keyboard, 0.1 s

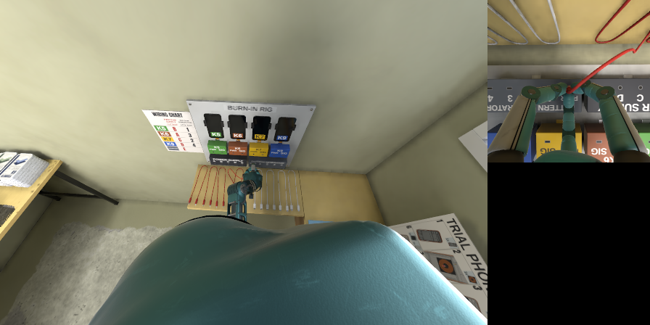R 49 750 446, 7 44 89, -84 -45 29, 5, tips 0 -11 150, 11 6 150, -8 4 149. Base. Head -30 57. Camera 855, 0 84 54, 100 0 0

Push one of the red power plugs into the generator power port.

> w2 x2 middle 0 0 1
